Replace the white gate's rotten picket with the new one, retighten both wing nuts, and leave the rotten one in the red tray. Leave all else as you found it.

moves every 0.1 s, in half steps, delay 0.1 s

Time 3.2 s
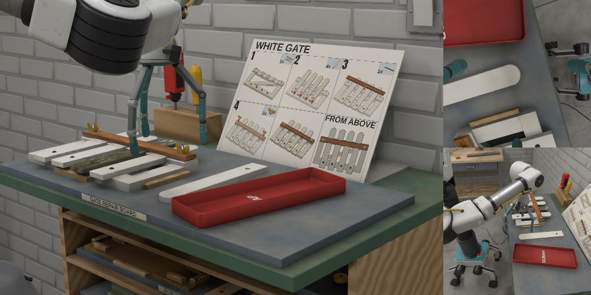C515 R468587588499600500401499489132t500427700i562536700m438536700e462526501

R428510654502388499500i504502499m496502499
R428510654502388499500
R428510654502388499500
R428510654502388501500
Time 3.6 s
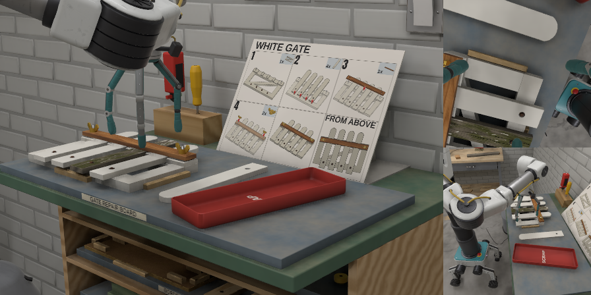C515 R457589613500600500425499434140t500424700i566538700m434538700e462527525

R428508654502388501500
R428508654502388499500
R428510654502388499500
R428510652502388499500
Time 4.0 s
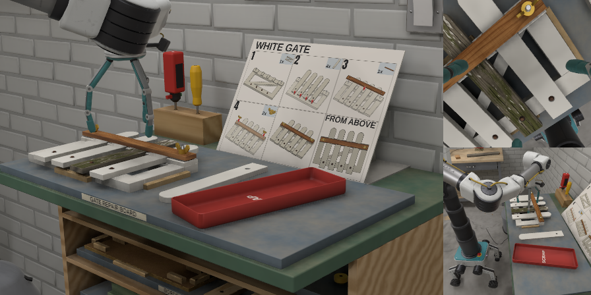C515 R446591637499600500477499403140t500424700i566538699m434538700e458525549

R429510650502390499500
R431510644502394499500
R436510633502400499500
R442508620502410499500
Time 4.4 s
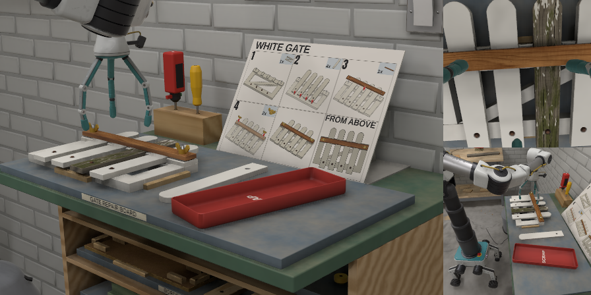C515 R436593660499600499534499406140t500424700i566538699m434538700e447520572

R452510600502420499500
R460510582502430499500
R473508553502452499500
R485502527502472499500
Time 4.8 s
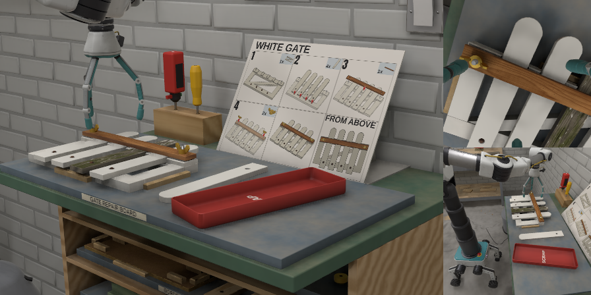C515 R429595675499600499568500427140t500424700i566538699m434538700e436516586

hold
R497498503
hold
hold
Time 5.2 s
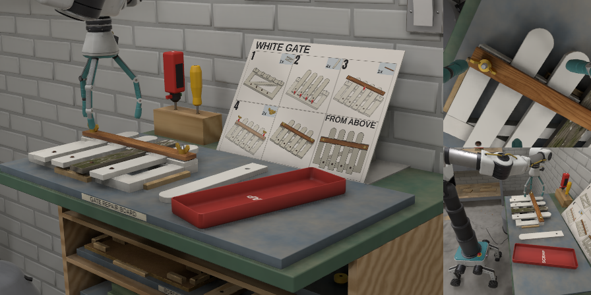C515 R429595676500600500572500431140t500424700i566538699m434538700e435516587

R512506508
R525516514
R525528514
R514534509
R502532501
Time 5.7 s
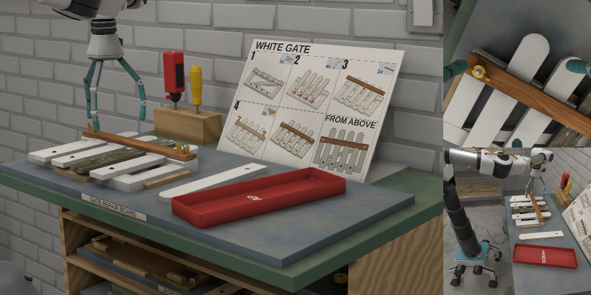C515 R432598678500600500572500430140t500424700i566538699m434538700e433516589

R497522497
R491512495
R487506494
R482502490
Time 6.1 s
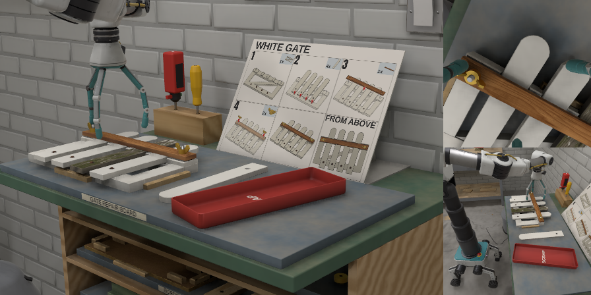C515 R432601678500600500572500430140t500424700i566538699m434538700e432517588

R481498488
R480498483
R479498479
R482498476
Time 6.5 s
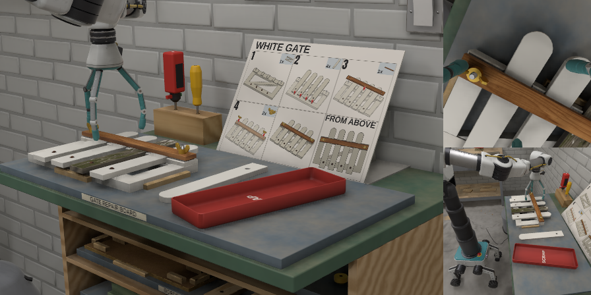C515 R430602676500600500571500430140t500424700i566538699m434538700e434518586

R487498475
R492498479
R495498482t500502500
R498498487
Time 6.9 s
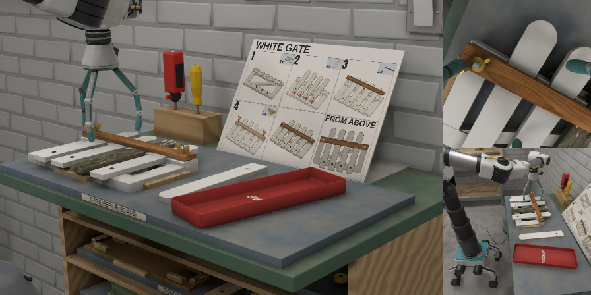C515 R429602673500600501571500430141t500421699i566538699m434538700e437520583

hold
Rt500504500
hold
hold
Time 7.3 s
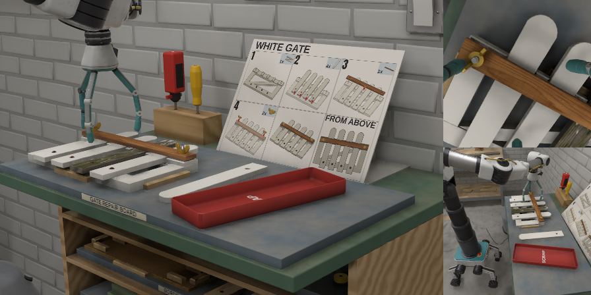C515 R429602672500600500571500430141t500422699i566538699m434538700e437520583

Rt500504501
hold
Rt500504501
Rt500504501
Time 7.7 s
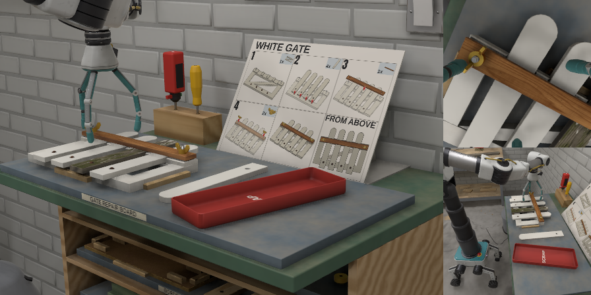C515 R429602672500600500572500430141t500423699i566538699m434538700e437520583

R500498494t500504501
R502498486e505510491
R511498478t500504501
R523496472
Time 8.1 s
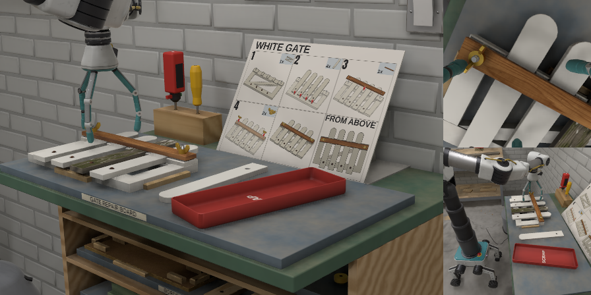C515 R429602671500600500572500430140t500423699i566538699m434538700e438521581

R535498475t500505501
R543498488
R546498506
R540496525t500506500
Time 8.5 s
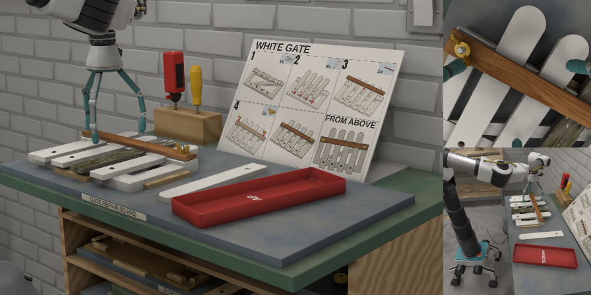C515 R434602668500600500572500431140t500424700i566538699m434538700e441521579

R528496538t500504500
R511496547
R490496547t500499500
R469498541t500497500
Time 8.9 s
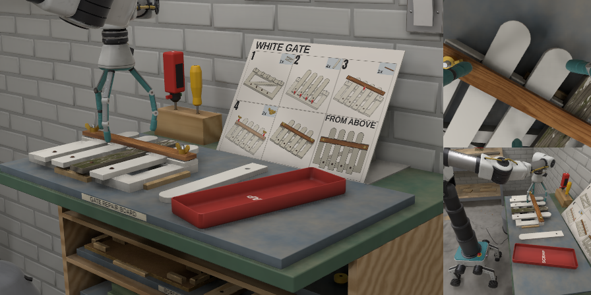C515 R439601674499600500572500431135t500431700i566538699m434538700e435518586

R454498528t500494499
R445498508t500492499
R447498490t500491499
R454498471t500491499
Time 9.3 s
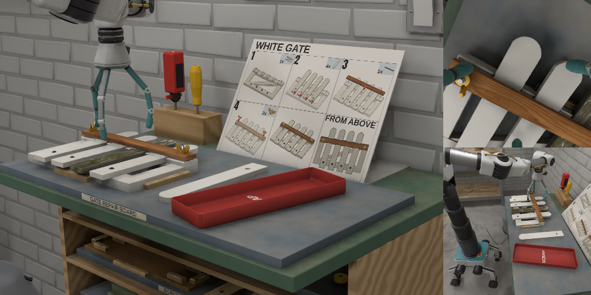C515 R433601678500600500572500430137t500428700i566538699m434538700e432518588

R467498458t500493499
R484498451
R503498451
R525498460t500502500
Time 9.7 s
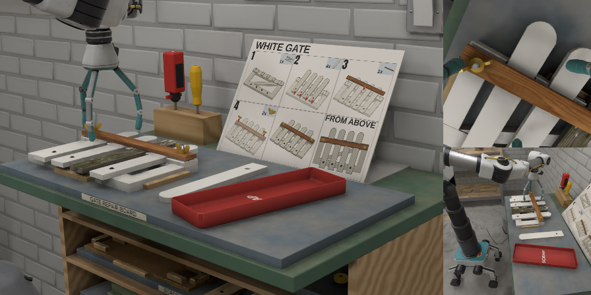C515 R429601672500600501571500430144t500418699i566538699m434538700e438520582

R537498474t500504501
R544498493t500506501
R545498512t500508501
R539498529t500509501
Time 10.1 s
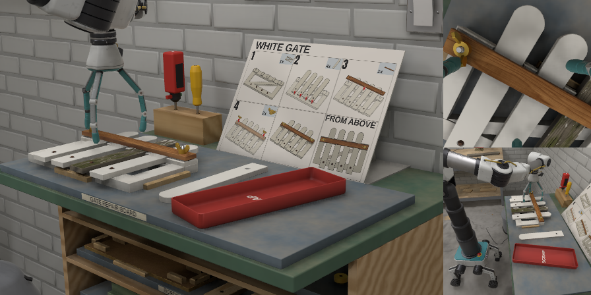C515 R434601668500600500572500431144t500417698i566538699m434538700e441520579

R527498542t500509502
R508496549
R487496548
R467496540t500498500
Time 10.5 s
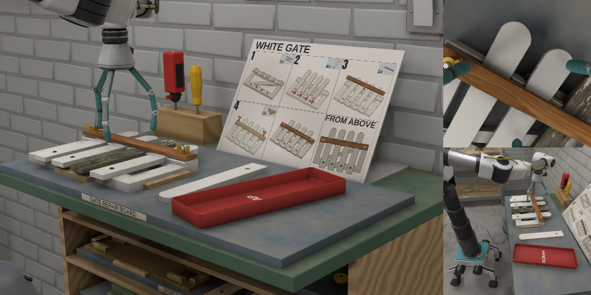C515 R438601674499600500572500431136t500429701i566538699m434538700e435517586

R453496523t500496499
R449498503t500494499
R450498487t500492498
R457498468t500491498
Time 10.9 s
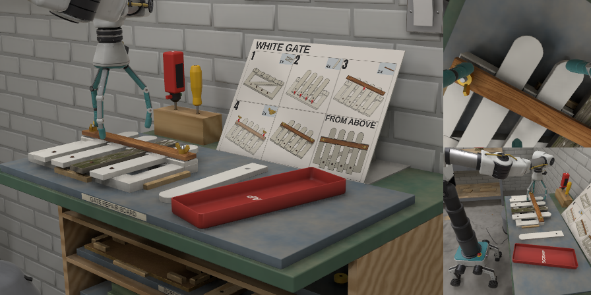C515 R433601677500600500572500430136t500429700i566538699m434538700e433517588

R472498456t500493499
R489498448t500494499e536524457
R508498452
R528498465t500502501
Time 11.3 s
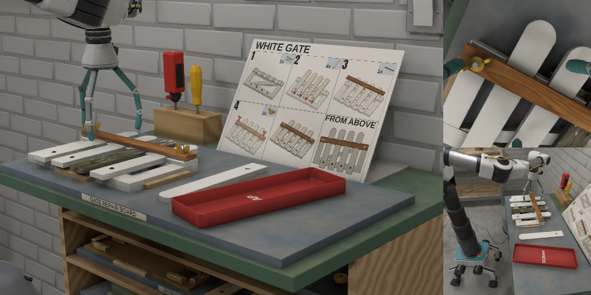C515 R429601672500600500571500430144t500418698i566538699m434538700e439520581

R537498480t500505501
R535498494t500507502
R529498502t500509502
R518498503t500509502
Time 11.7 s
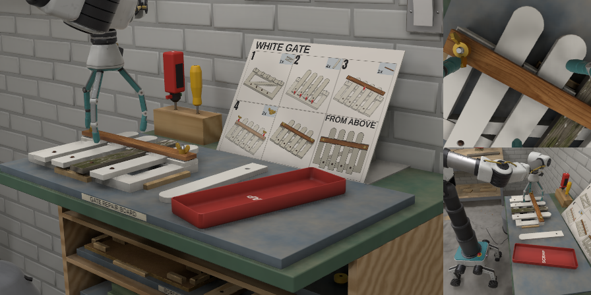C515 R434601668500600500572500431144t500417698i566538699m434538700e441520579

Rt500509501
Rt500507501
hold
hold
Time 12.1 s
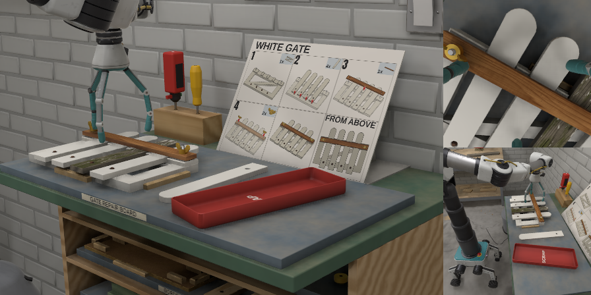C515 R436601668500600500572500431138t500427700i566538699m434538700e441520579

hold
R496478499t500498500
R497460491t500497499
R514452475t500496499
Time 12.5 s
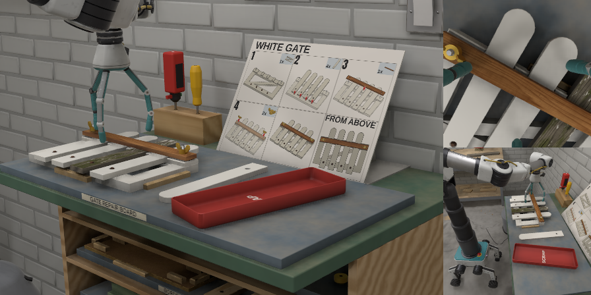C515 R436600668500600500572500431137t500428700i566538699m434538700e442519579

R537460455t500497499
R564474434
R584484417t500499500
R598492405
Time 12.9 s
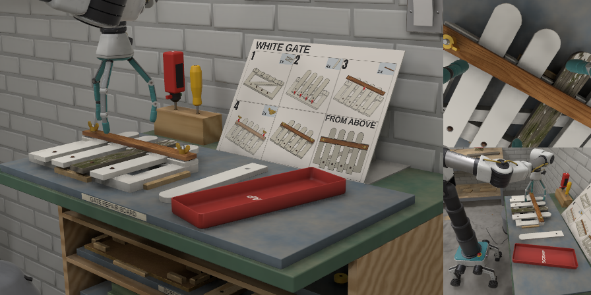C515 R442594662500600501572500430140t500424699i566538699m434538700e450518570

R607494397
R611498392
R611498390
R611498392e541502400
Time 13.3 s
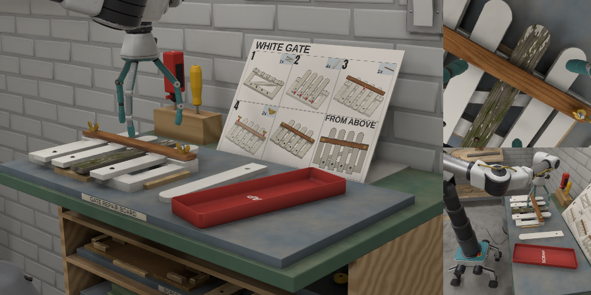C515 R459593645500600501572500430140t500424699i566538699m434538700e459517553

R605498396
R596498406
R586502418
R571506432
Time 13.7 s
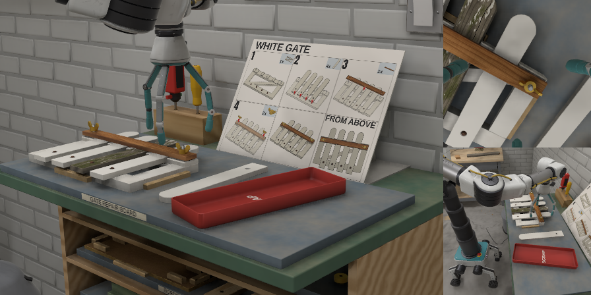C515 R476594629500600501572501430140t500424699i566538699m434538700e464517539

R557512444
R536510463
hold
hold
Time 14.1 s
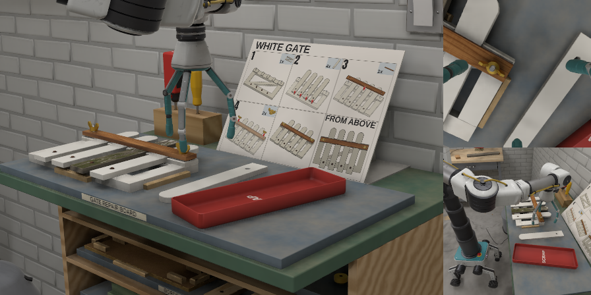C515 R485595621500600500572501430140t500424699i566538699m434538700e465517533

hold
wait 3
R496496501
R493496502
hold
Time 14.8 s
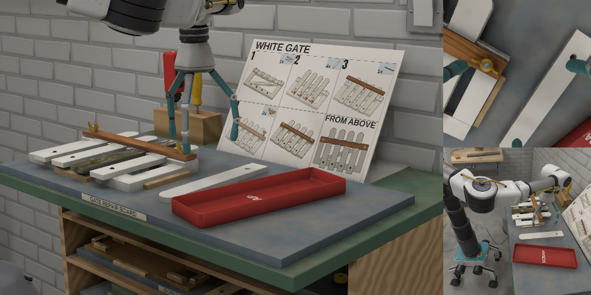C515 R486596620500600500572500430140t500424699i566538699m434538700e465517533

hold
R496496501
hold
hold
R516502509
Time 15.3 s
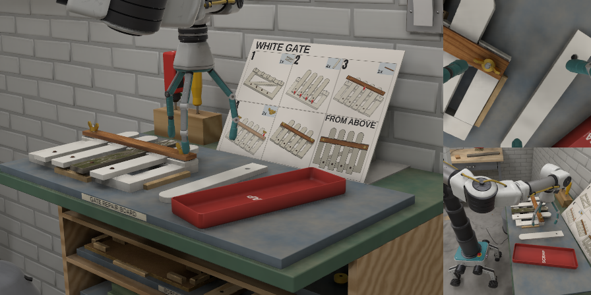C515 R485595620500600500572500430140t500424699i566538699m434538700e465517533

R531510516
R531520516
R518528510
R506528502
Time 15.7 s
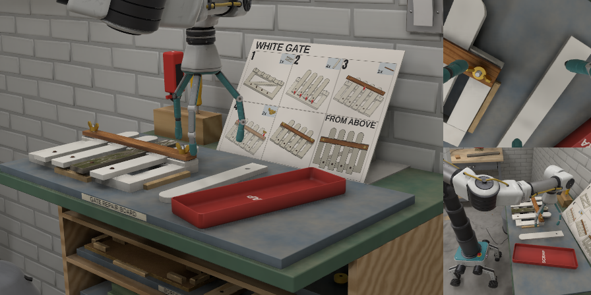C515 R490598622499600500572500430140t500424699i566538699m434538700e465517537

R497522497
R487512494
R480506492
R474500482
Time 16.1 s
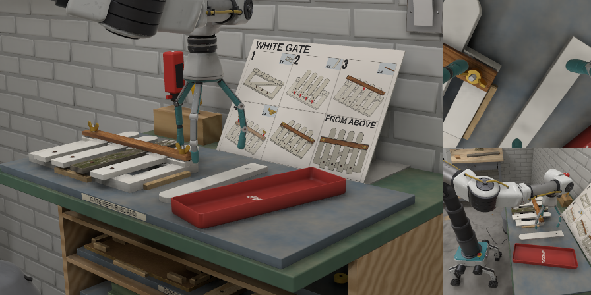C515 R489601622500600500572500430140t500424699i566538699m434538700e464519536

R471498470
R479498458
R492498451t500499500
R512498455
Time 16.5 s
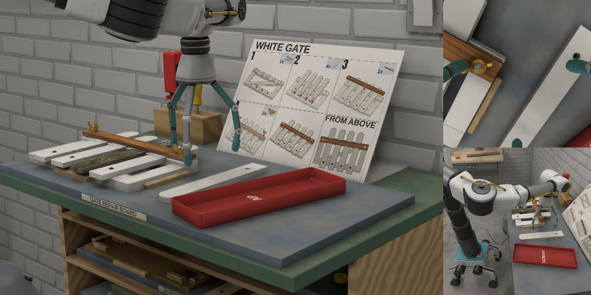C515 R486601617500600501571500430141t500422699i566538699m434538700e465519530

R528498463
R539498481t500504501
R545498497
R543496515t500507501
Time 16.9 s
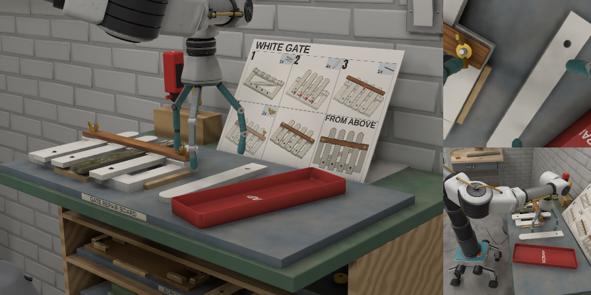C515 R491601613499600500572501431143t500419699i566538699m434538700e466519528

R536496532t500508501
R521496546t500507501
R503496551
R479496548
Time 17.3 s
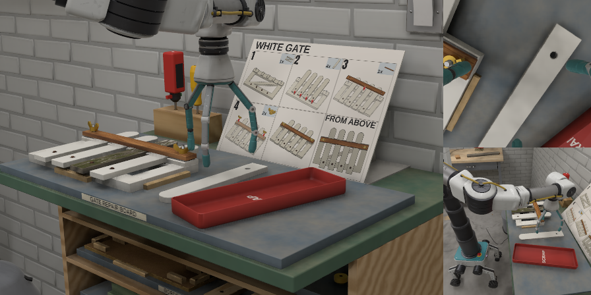C515 R496601618499600500572501431136t500429700i566538699m434538700e465518535

R462496536t500497500
R451496516t500495499
R446496498t500492499
R452496479t500490499
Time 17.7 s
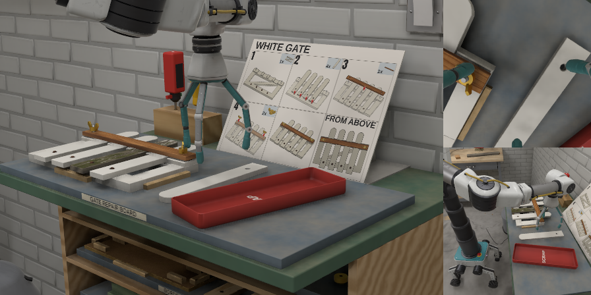C515 R490601622500600500572500430136t500429700i566538699m434538700e464518537

R461496465t500492499
R479498454t500493499
R496498451t500497499
R518498455
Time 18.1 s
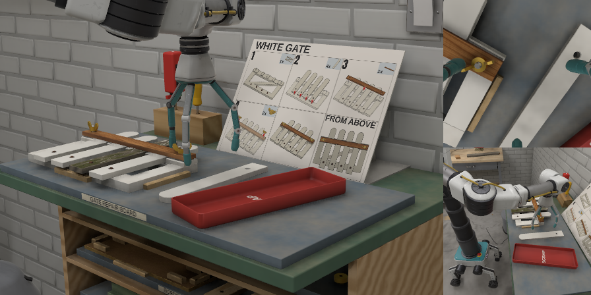C515 R486601616500600500571500430143t500418699i566538699m434538700e465519529

R533496468t500503500
R542496486t500505501
R547496504t500507501
R543496524t500508501
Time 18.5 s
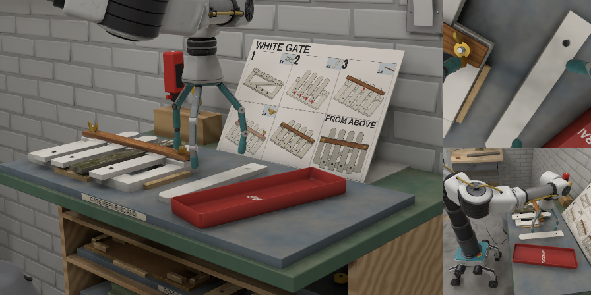C515 R491601613500600500572500431144t500417698i566538699m434538700e466518528

R533496537t500509501
R514496548t500508501
R497496551t500504501
R476496545t500500501
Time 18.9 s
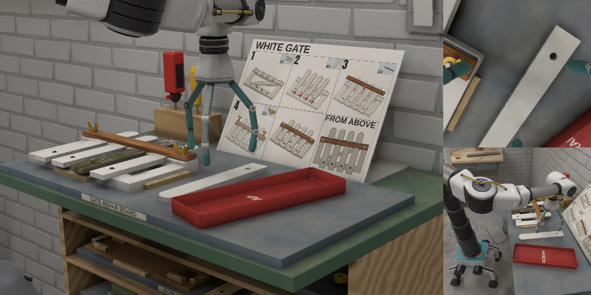C515 R495601618499600500572500431136t500430700i566538699m434538700e465517535

R458496533t500497500
R450496514t500494500
R447496496t500491499
R455496478t500490499
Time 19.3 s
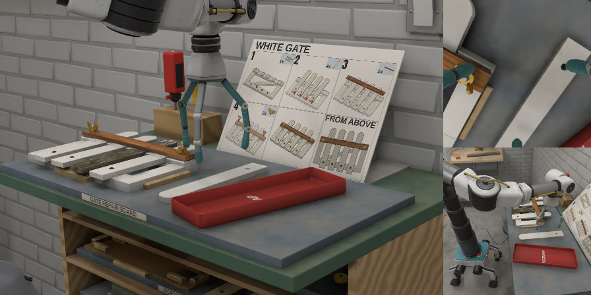C515 R490601622500600500572500430137t500428701i566538699m434538700e464518536

R466498462t500492498
R483498453
R501498450t500498499
R522496461t500501500
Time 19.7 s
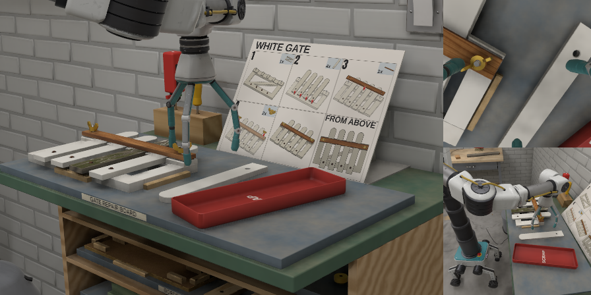C515 R486601616500600500571500430143t500418698i566538699m434538700e466518529

R535496475t500503501
R536496490t500505501
R534496500t500507502
Rt500508502
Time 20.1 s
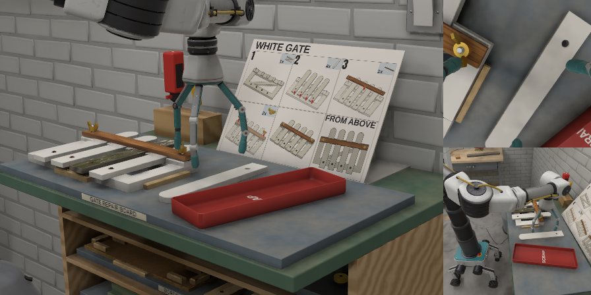C515 R491601613500600500572500431144t500418698i566538699m434538700e466518528

Rt500508502
Rt500507501
Rt500506500
hold
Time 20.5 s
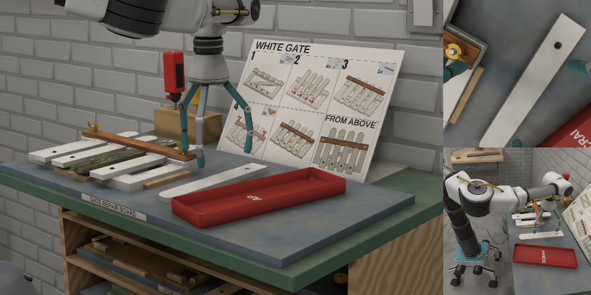C515 R493601613500600500572500431139t500425700i566538699m434538700e466518528

hold
Rt500500501
R498494501t500504500i497499500m503499500
R496478499t500508500i493496500m507496500
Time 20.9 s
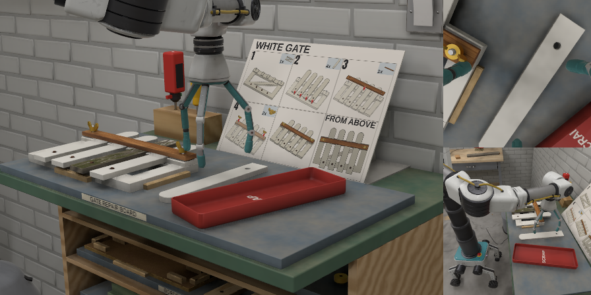C515 R493600613500600500572500431136t500429700i566538699m434538699e466517528

R490460497t500510499i489494500m510494500
R467454506t500511500i490494500m510494500
R440460519t500512500i489494500m511494500
R410474539t500512500i489494500m511494500
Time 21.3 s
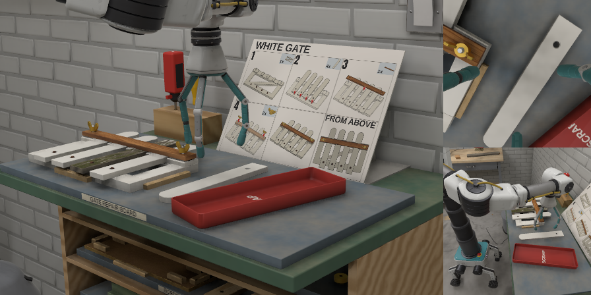C515 R490595614500600500572500430105t500444700i552530699m448530699e467516527

R387484553t500512500i489494500m511494500e489516534
R368490562t500505500i490494500m510494500
R359494565t500504500i496497500m504497500
R356496567t500501500
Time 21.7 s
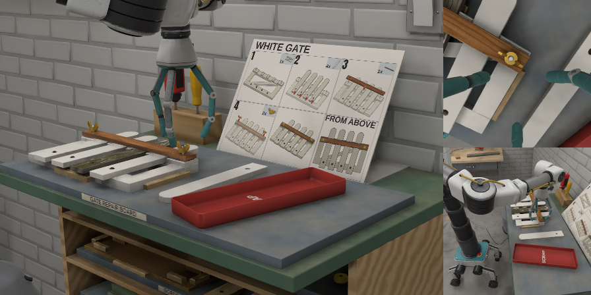C515 R471593623500600500572500430080t500454700i540523699m460523699e465518534

R359500563t500507499i494496499m506497499
R369504560t500501500i498499500m502499500
R385512553t500499500
R408526541
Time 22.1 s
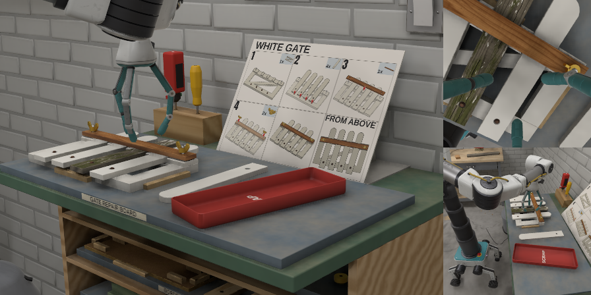C515 R451594632500600500572500430074t500457699i538522699m462522699e461521544

R432536529
R459532517
R479520508
hold
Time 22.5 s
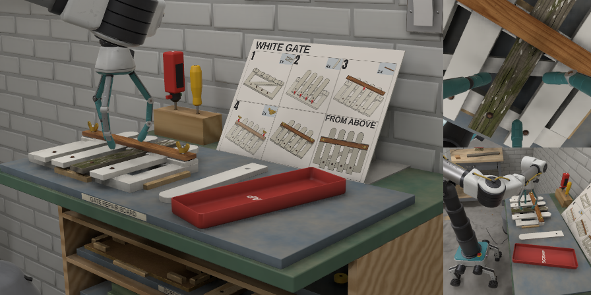C515 R442599636500600500572500430075t500456699i538522699m462522699e458524549

hold
hold
hold
R498514499
R498530499
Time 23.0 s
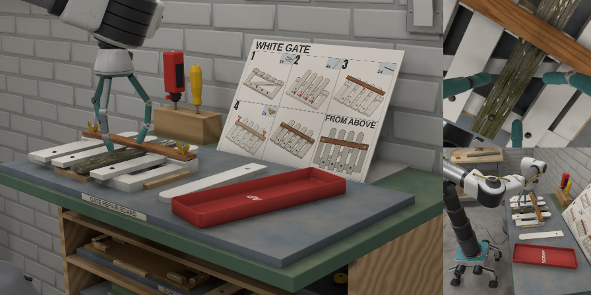C515 R442600636500600500572500430075t500456699i538522699m462522699e458524549

R498542499
R496542501
R495534503
R495522503
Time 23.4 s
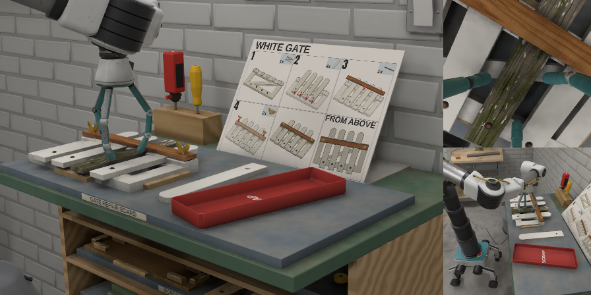C515 R442606636500600500572500430075t500456699i538522699m462522699e457527549

hold
hold
R496500501
hold
hold
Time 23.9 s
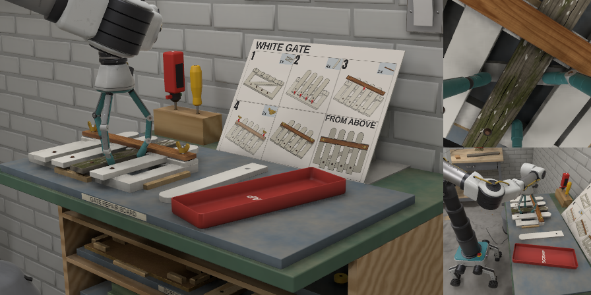C515 R442608637500600500572500430075t500456699i538522699m462522699e457528549

hold
Rt500513500i491495500m509495500
Rt500515500
hold
Rt500510500i493495500m508494500
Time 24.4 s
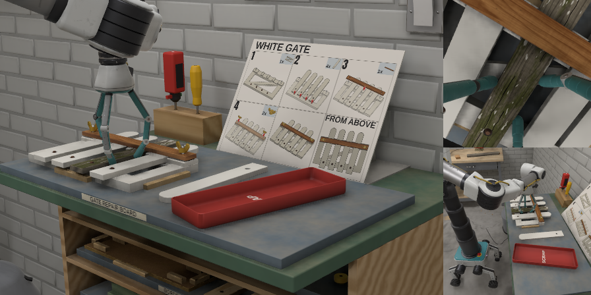C515 R442608637500600500572500430060t500465700i531520700m468520700e457528549

Rt500514498i492492499m510491499
Rt500518497i491489498m511488498
Rt500520496i491487498m509486498
Rt500522495i492485497m508483496
Ri492483496m506482496
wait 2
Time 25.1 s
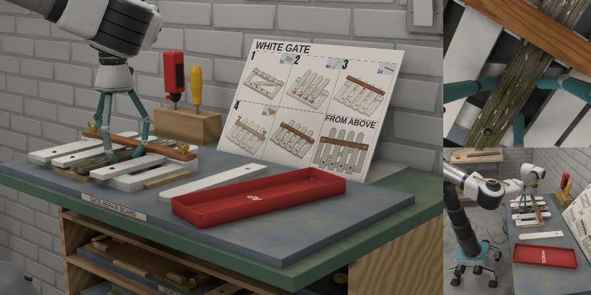C515 R442608637500600500572500430054t500466701i528518700m472518700e457528549

R499494502495500503500
R501488504491500508500
R501484504488500511500
R501484504488500511500
R499488504
